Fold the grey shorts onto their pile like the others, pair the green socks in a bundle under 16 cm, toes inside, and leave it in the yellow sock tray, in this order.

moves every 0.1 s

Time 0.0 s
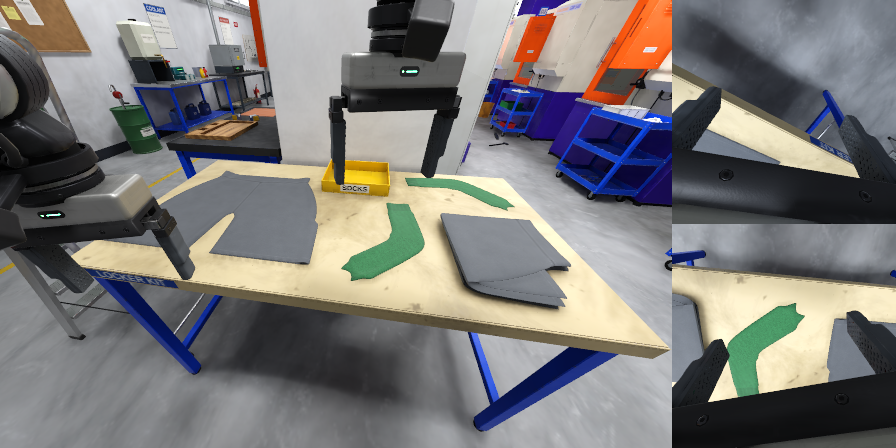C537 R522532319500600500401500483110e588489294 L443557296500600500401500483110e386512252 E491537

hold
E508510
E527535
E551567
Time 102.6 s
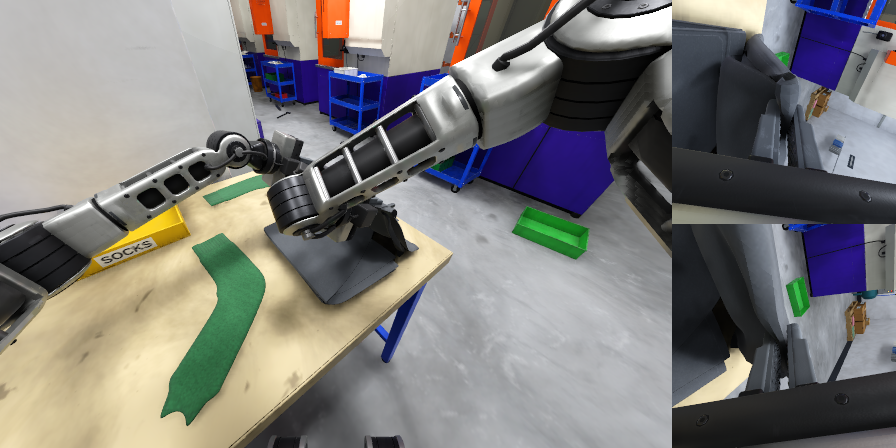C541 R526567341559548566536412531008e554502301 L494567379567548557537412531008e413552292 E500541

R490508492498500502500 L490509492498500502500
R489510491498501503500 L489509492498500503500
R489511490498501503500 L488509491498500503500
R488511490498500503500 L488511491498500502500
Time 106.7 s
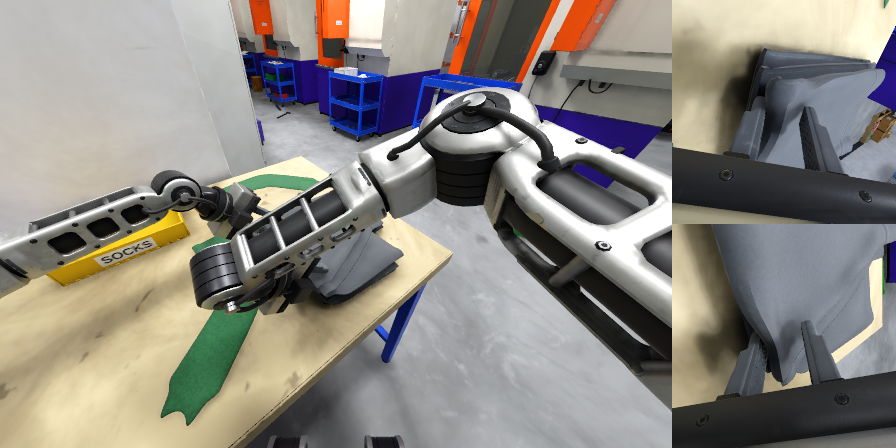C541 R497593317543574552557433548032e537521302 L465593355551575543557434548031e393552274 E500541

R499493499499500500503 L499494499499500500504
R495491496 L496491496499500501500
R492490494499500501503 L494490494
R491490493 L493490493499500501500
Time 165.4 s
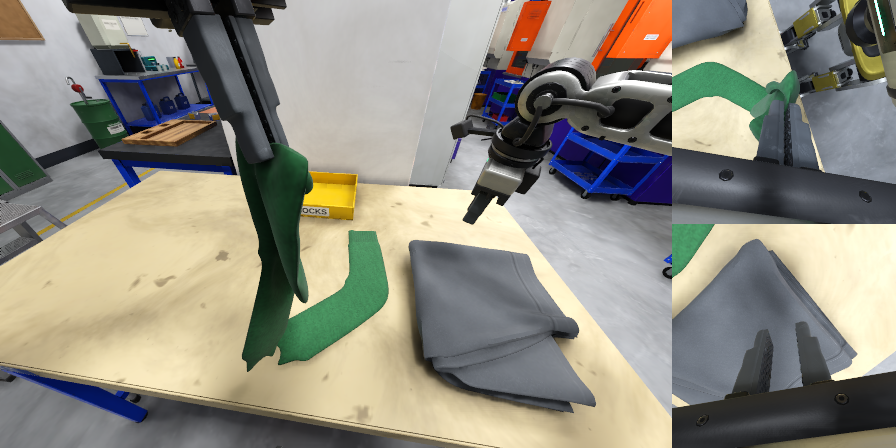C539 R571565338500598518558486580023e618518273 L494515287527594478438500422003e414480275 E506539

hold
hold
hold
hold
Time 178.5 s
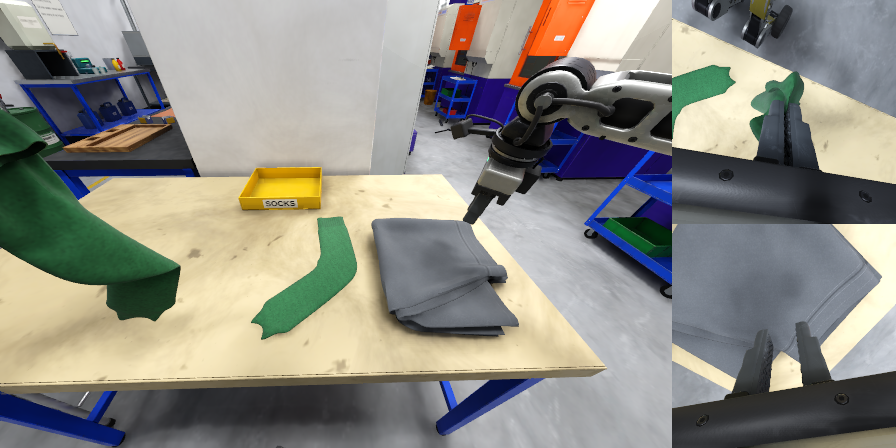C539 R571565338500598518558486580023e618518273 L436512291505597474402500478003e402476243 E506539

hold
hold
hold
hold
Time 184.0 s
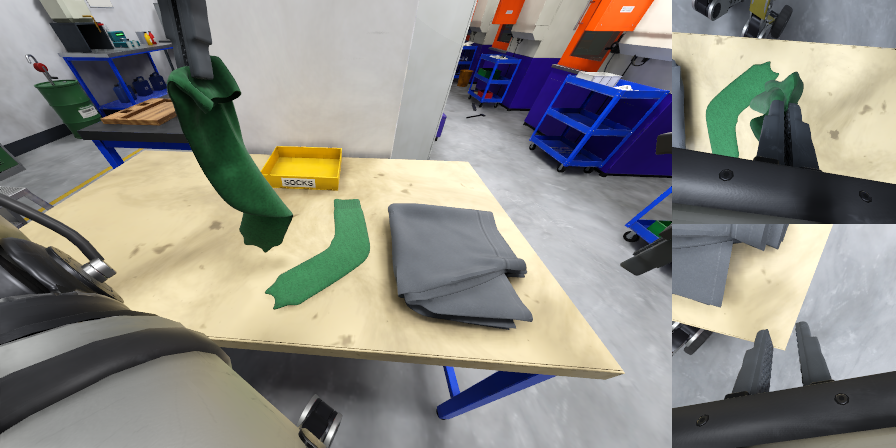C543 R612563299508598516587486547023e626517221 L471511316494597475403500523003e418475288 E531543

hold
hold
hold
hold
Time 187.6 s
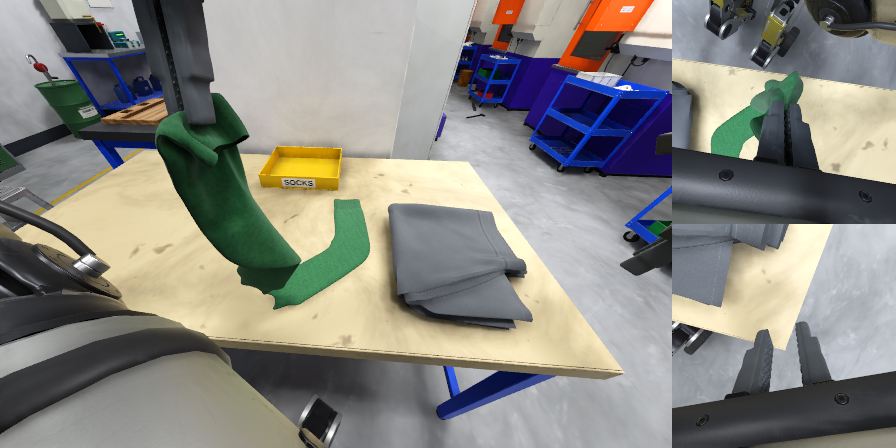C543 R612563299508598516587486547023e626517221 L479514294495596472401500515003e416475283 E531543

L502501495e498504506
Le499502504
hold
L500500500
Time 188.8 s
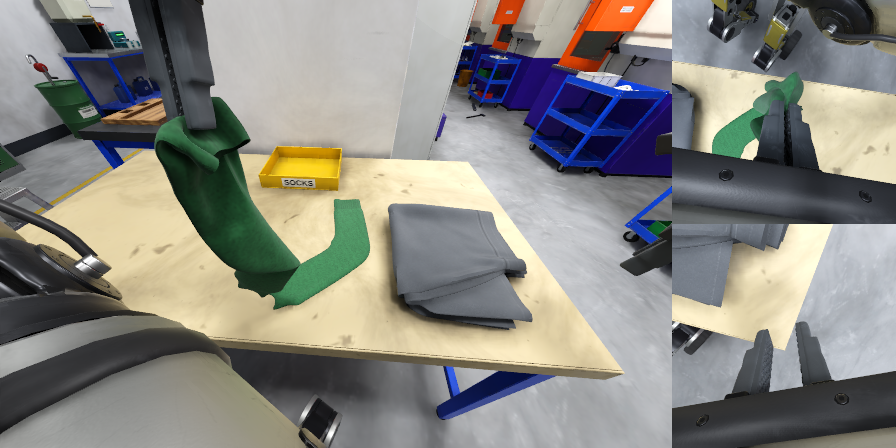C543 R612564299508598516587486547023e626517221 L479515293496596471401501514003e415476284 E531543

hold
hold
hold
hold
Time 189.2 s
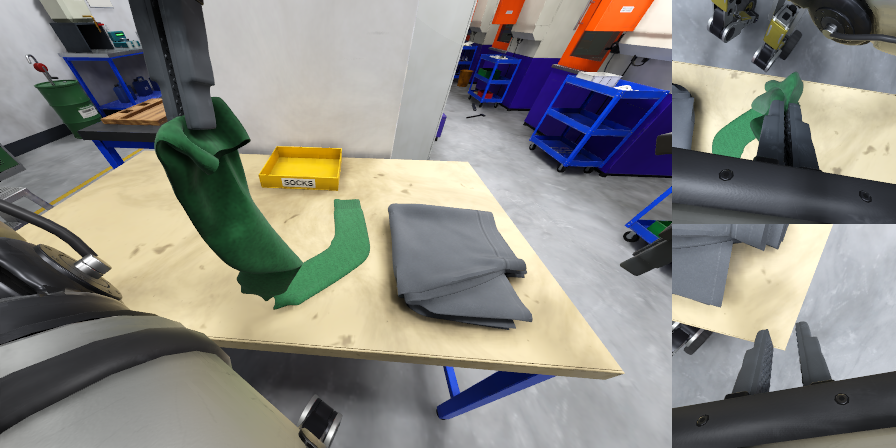C543 R612564299508598516587486547023e626517221 L479515293496596471401501514003e415476284 E531543

hold
hold
hold
hold
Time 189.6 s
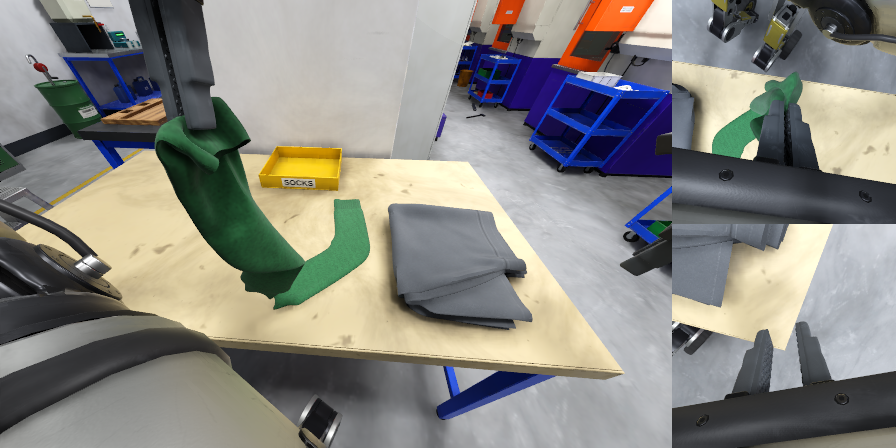C543 R612564299508598516587486547023e626517221 L479515293496596471401501514003e415476284 E531543

hold
hold
hold
hold
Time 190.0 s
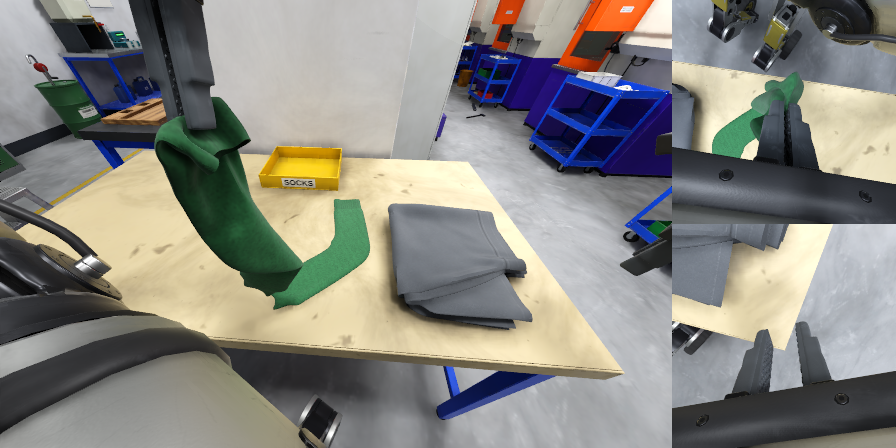C543 R612564299508598516587486547023e626517221 L479515293496596471401501514003e415476284 E531543

hold
hold
hold
hold
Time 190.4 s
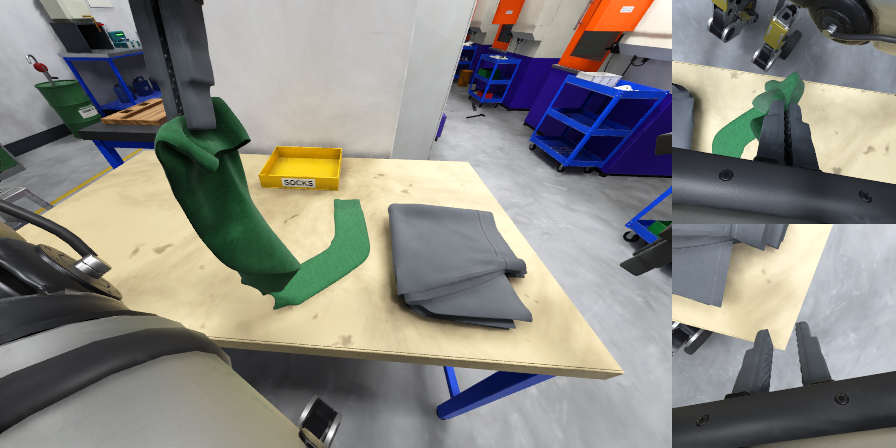C543 R612564299508598516587486547023e626517221 L479515293496596471401501514003e415476284 E531543

hold
hold
hold
hold
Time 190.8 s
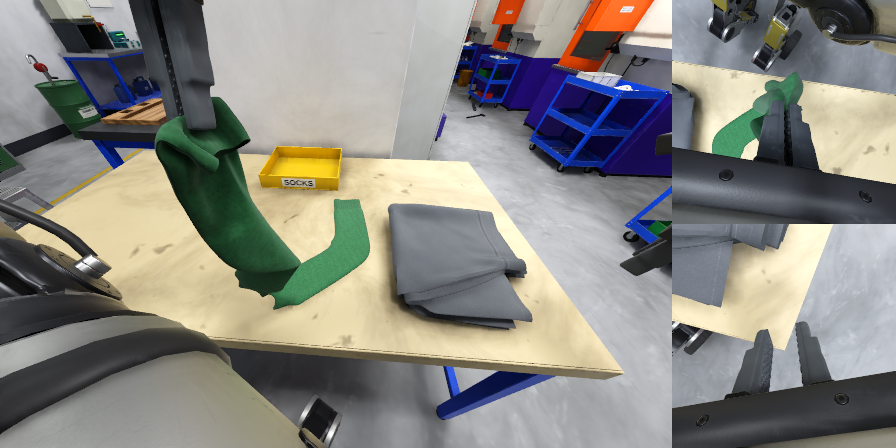C543 R612564299508598516587486547023e626517221 L479515293496596471401501514003e415476284 E531543

hold
hold
hold
hold
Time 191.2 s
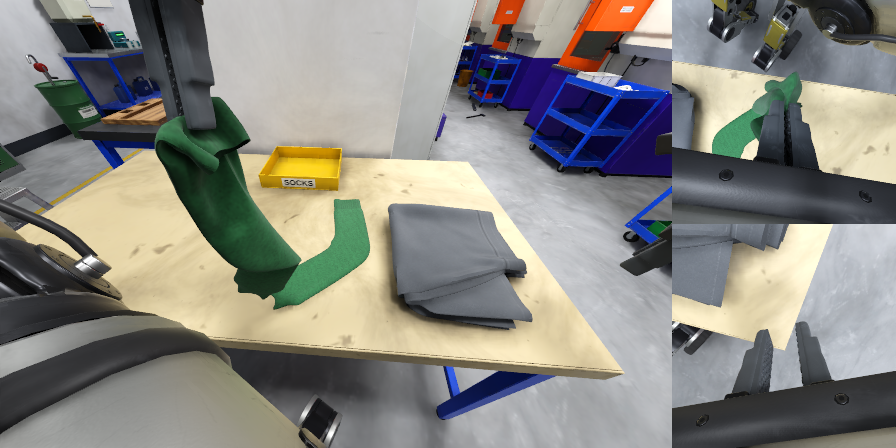C543 R612564299508598516587486547023e626517221 L479515293496596471401501514003e415476284 E531543

hold
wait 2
L499501499500501501500
L498503497500502501500
L498506496500503500500
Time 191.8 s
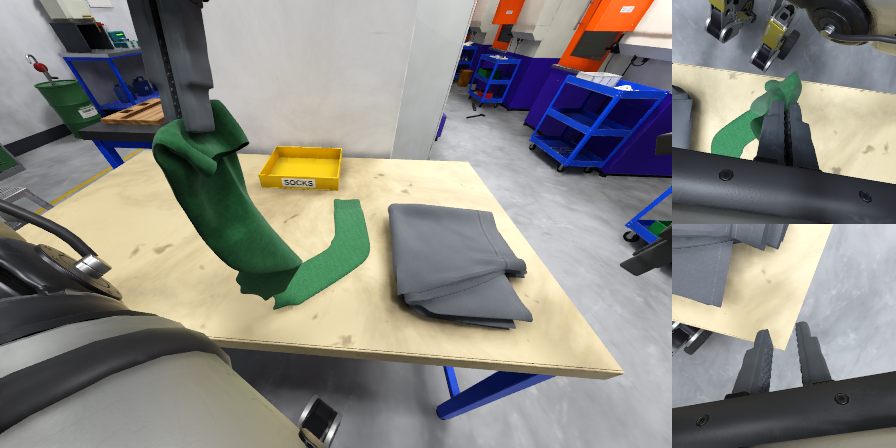C543 R612564299508598516587486547023e626517221 L479515292495595471401500515003e415476284 E531543

L498507495499503500500
L498508496499504501500
L498509496499505501500
L498509497499505500500
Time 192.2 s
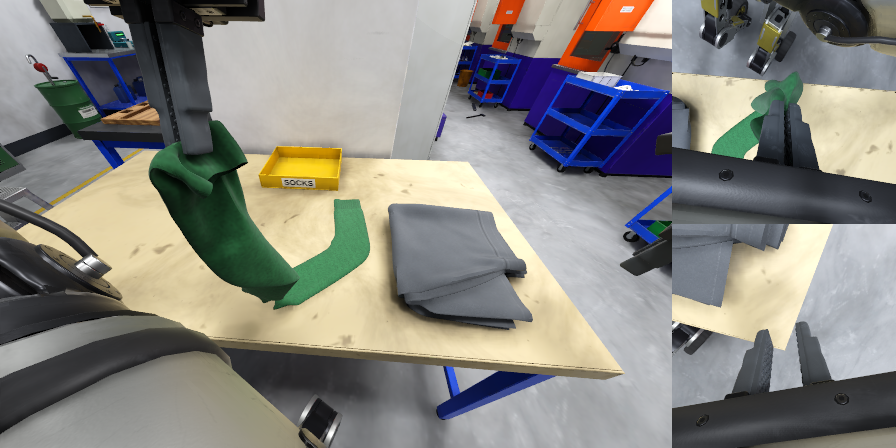C543 R612564299508598516587486547023e626517221 L478518291493595470402499520003e414477285 E531543

L499509499499505500500
L500509501499503500500
L501508502499502500500
L503508504
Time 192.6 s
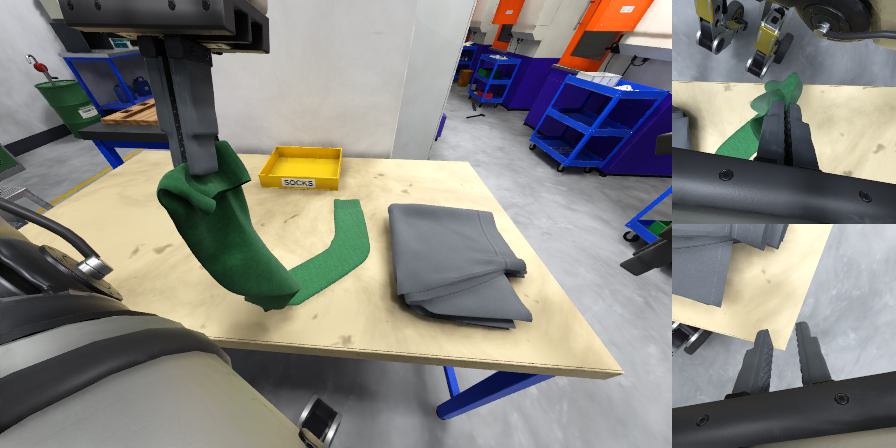C543 R612564299508598516587486547023e626517221 L478523291491595469403500526003e414478287 E531543

L505508506
L506507509500500501500
L506507510
L506507510499500500500
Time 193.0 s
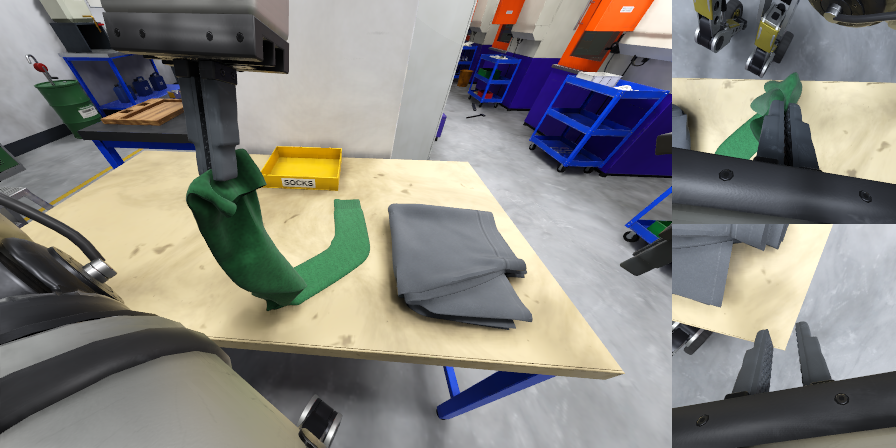C543 R612564299508598516587486547023e626517221 L480526294490594468403499526003e417477290 E531543

L506507510
L506507509
L506507508500499500500
L506507508500498500500
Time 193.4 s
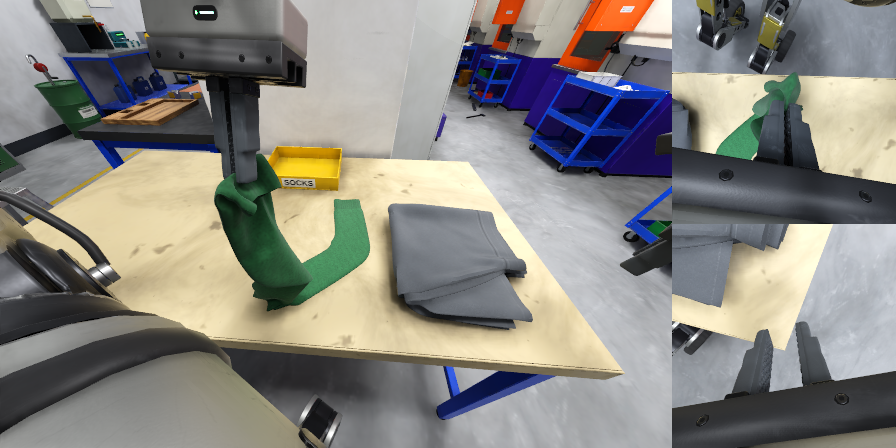C543 R612564299508598516587486547023e626517221 L483529298491594467403499525003e419477293 E531543

L505507508500497500500
L505507508
L505507508501498500500
L506507508501498500500
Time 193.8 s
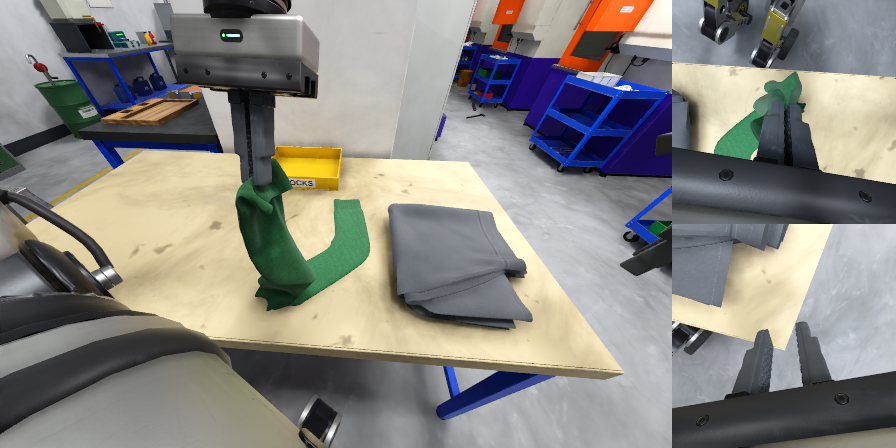C543 R612564299508598516587486547023e626517221 L485532302492594467402499522003e422477295 E531543

L506507508500498500500
L505507508500498500500e503506510
L505507508500498499500e502508512
L505507509500498499500e503504509
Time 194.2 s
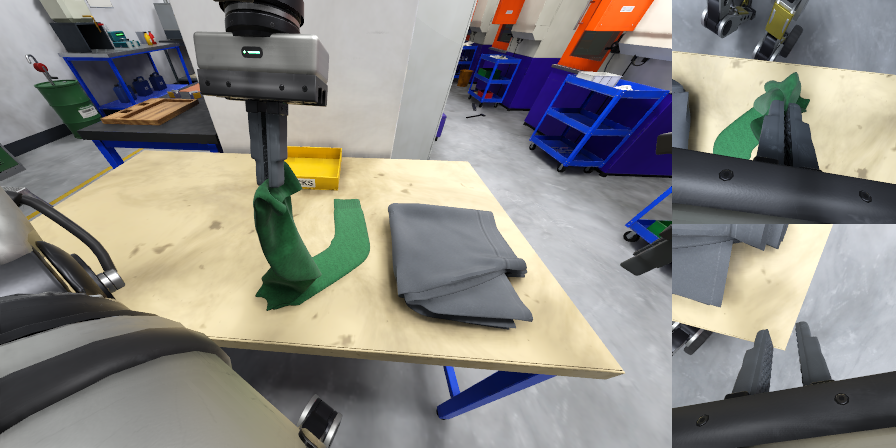C543 R612563299508598516587486547023e626517221 L487535305493594467402499519003e423478299 E531543

L506508508500497500500e506501506
L506508508
L505507508500498500500
L505507508500498500500
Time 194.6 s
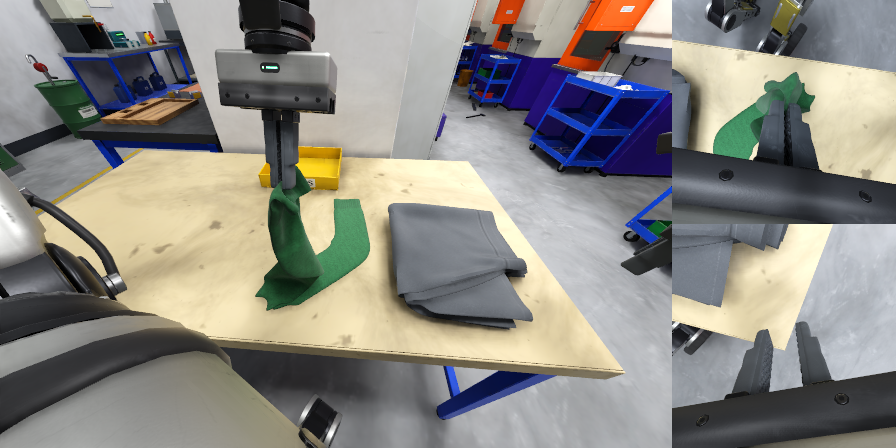C543 R612563299508598516587486547023e626517221 L489538308494594467401499516003e426478302 E531543

L505508508500497500500e504504509
L505507508501497500500e502507510
L505507509501496500500e502507509
L505507508501496500500
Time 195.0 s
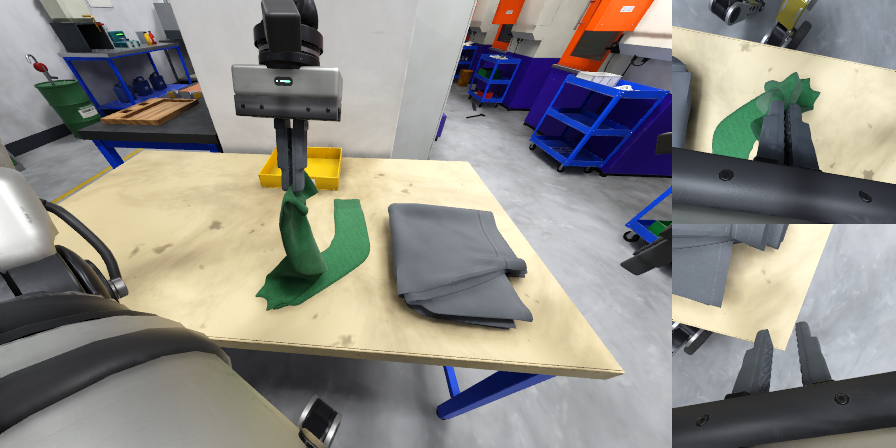C543 R612563299508598516587485547023e626517221 L492541312496594467401499510003e427481305 E531543

L505508508500495500500
L505508508500495500500
L506508508501495499500
L506508508501495500500
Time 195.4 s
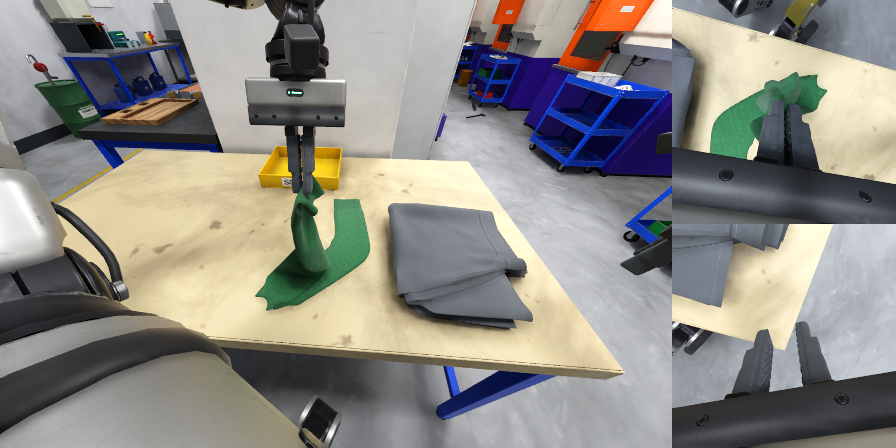C543 R612563299508598516587486547023e626517221 L494545316498594467400499503003e429481307 E531543

L505507508501495500500e502505507
L504507507501496500500e500508508
L503506506500497500500e500507507
L503504504500497500500
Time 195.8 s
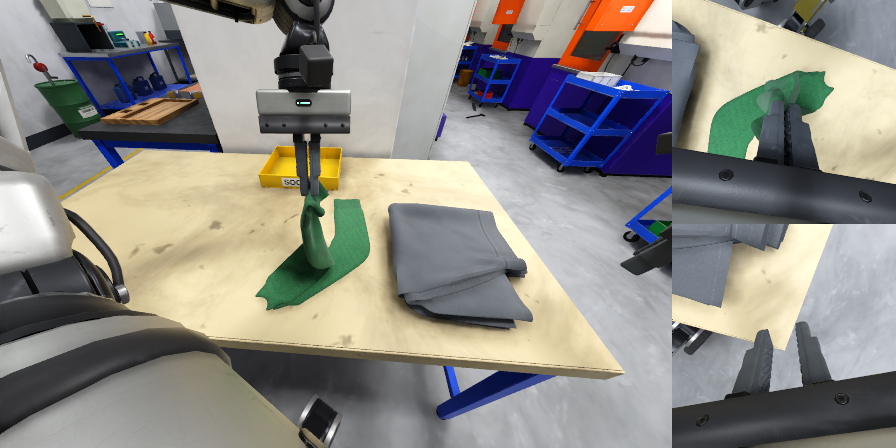C543 R612563299508598516587485547023e626517221 L496548319500595468400499497003e430484310 E531543

L503503503
L501502502
L500501501500499500500
L500500500
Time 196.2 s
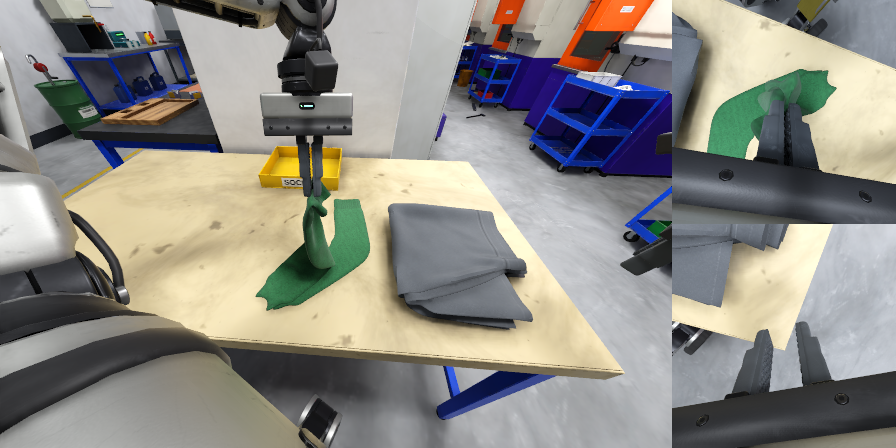C543 R612563299508598516587486547023e626517221 L497549320501595468400499495003e430484311 E531543

hold
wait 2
L501500501500499500500
L503501501500497500500
L506503502500495500500
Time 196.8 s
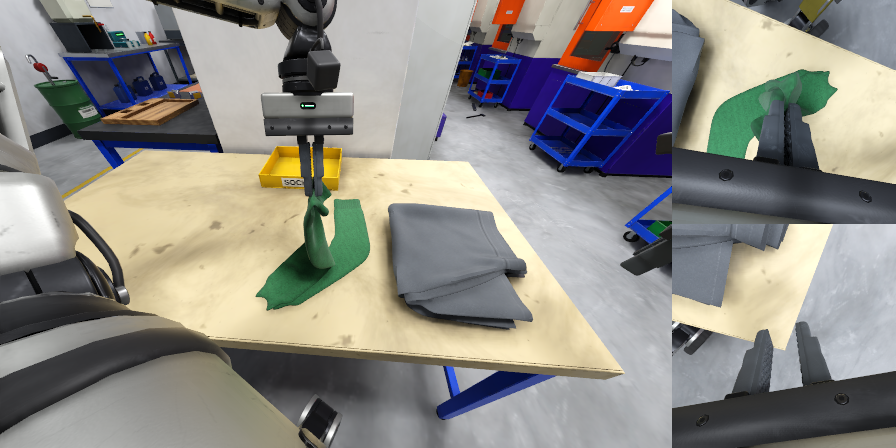C543 R612563299508598516587486547023e626517221 L497549320502595468400499493003e431484311 E531543

L507504503500494500500
L508504504500493500500
L509504505501492499500e502504505
L509504505501491499500e501507506
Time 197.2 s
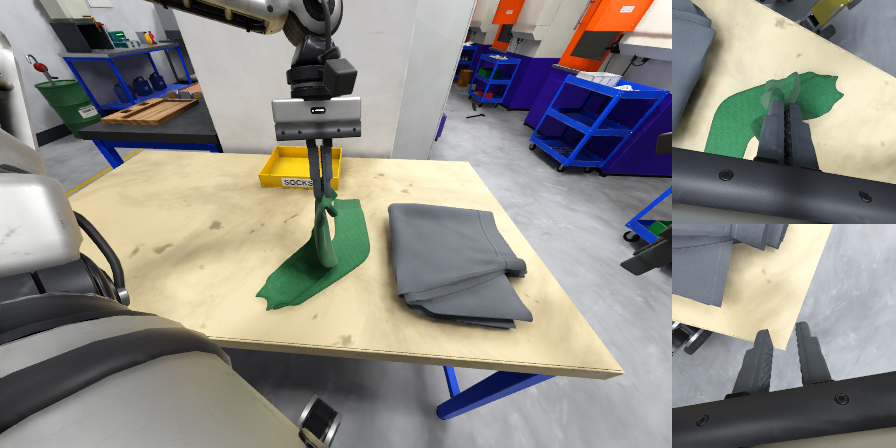C543 R612563299508598516587486547023e626517221 L501551322505595469401499483003e433484312 E531543

L509505505500491500500e502506506
L509505505500491500500
L509505506500491500500
L508505506501491499500
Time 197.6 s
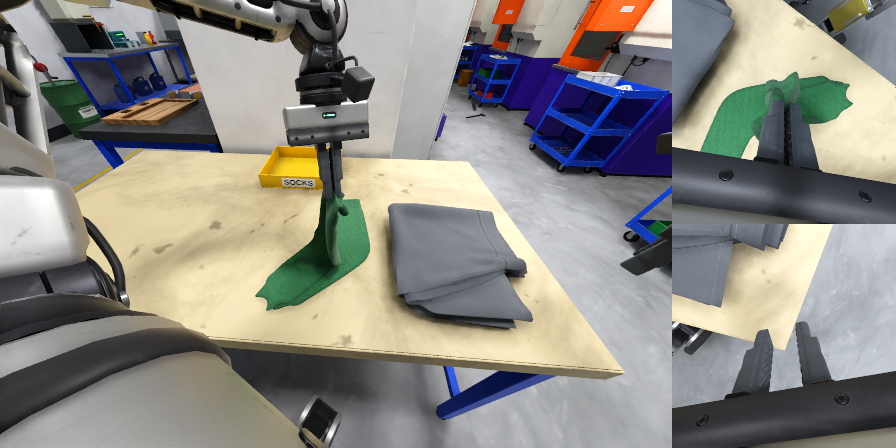C543 R612563299508598516587486547023e626517221 L505553324509595470405499470003e434485314 E531543

L508505505501491499500e501504504
L507505505500491500500e501506506
L507505506500491500500e502506505
L507505506500491500500
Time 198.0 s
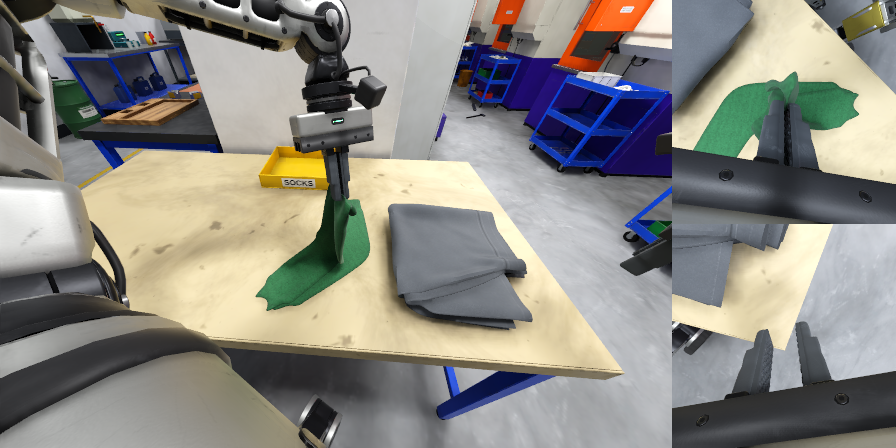C543 R612563299508598516587486547023e626517221 L508555326513595472410500457003e435487316 E531543

L506505506501491500500
L506506506501491500500
L506506506500491500500
L506506507500491500500
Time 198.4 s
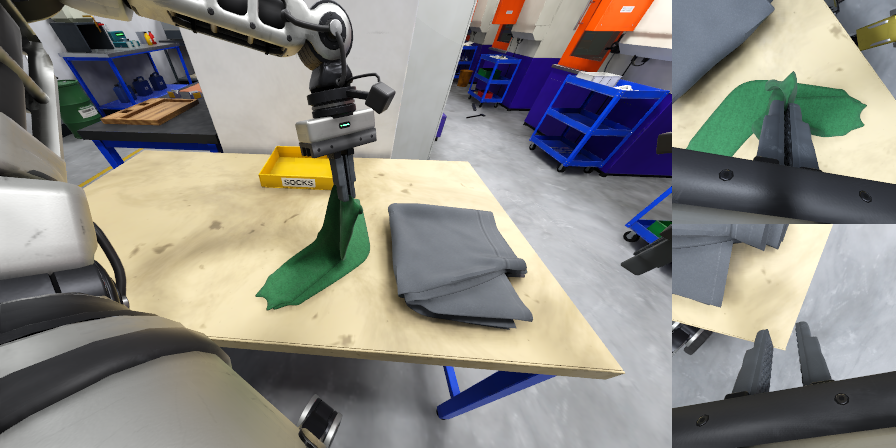C543 R612563299508598516587486547023e626517221 L511558329517595474416500446003e437487317 E531543

L505506507501491500500e502504504
L505506507501491500500e501506505
L504506508501491500500e501506505
L505506508501491501500
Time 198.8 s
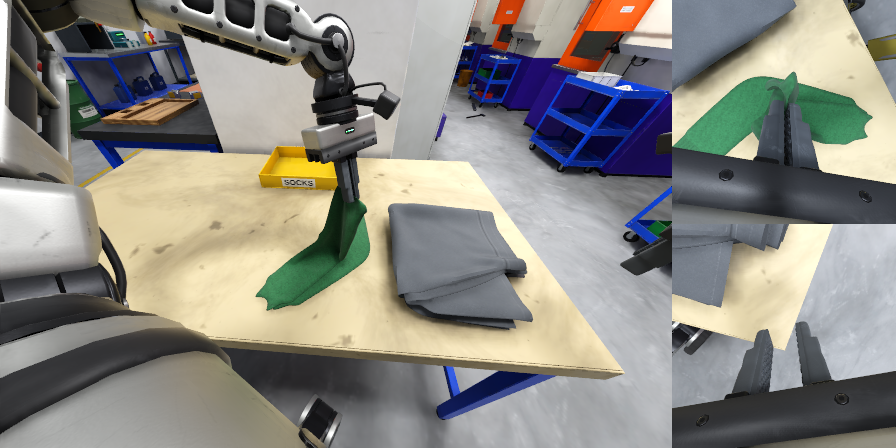C543 R612563299508598516587485547023e626517221 L513560332519595477423500436003e437489318 E531543

L505506508500491501500
L504507508500491500500
L503507508501491500500e500505503
L502507508501491500500e500507504
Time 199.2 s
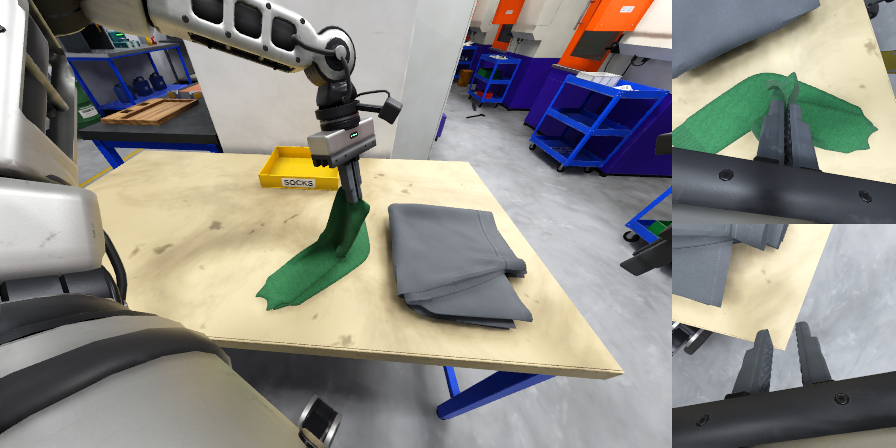C543 R612563299508598516587486547023e626517221 L515563336521596481433500425003e439490320 E531543

L503507508501491500500e500506504
L503507508500491500500
L502507508500491500500
L501507508501491501500
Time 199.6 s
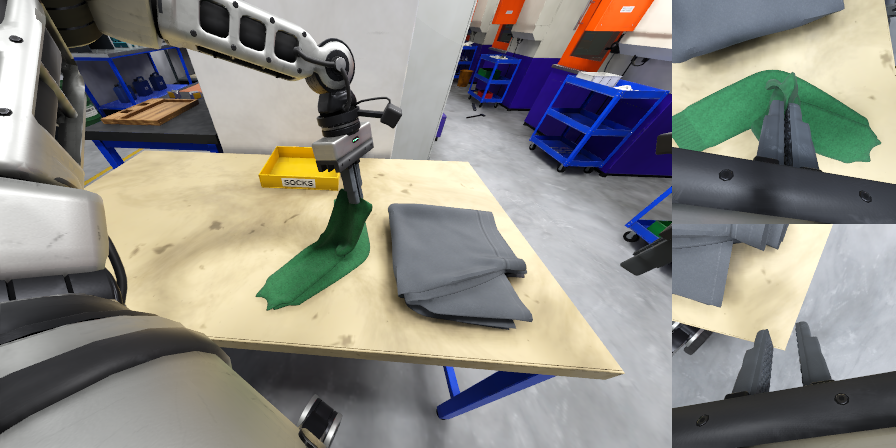C543 R612563299508598516587486547023e626517221 L516566339524596484444500417003e439492321 E531543

L501507508502492501500
L501507509502492500500
L501508509502491500500
L501509509502491500500
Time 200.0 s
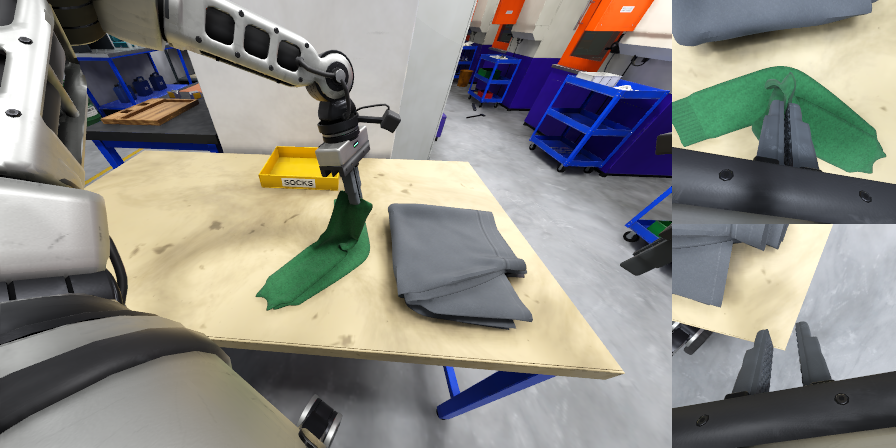C543 R612563299508598516587486547023e626517221 L516570343525596490455502411003e441491321 E531543

L500509509501491500500e501505503
L500508509501491500500e499508504
L500508510502492500500e500506504
L500508509502493500500e502502502
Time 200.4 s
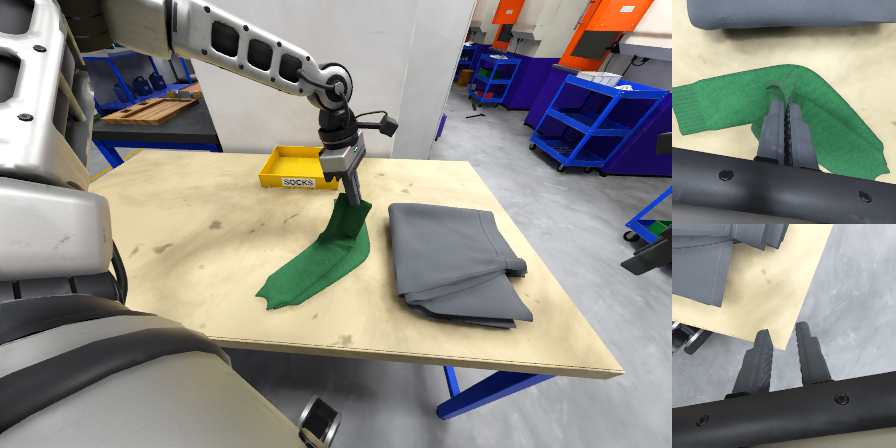C543 R612563299508598516587486547023e626517221 L516573347525597495467504406003e441493322 E531543

L499507507501493500500e503500501
L499505505501494501500e502500501
L499503504501496501500e502500501
Le501500500
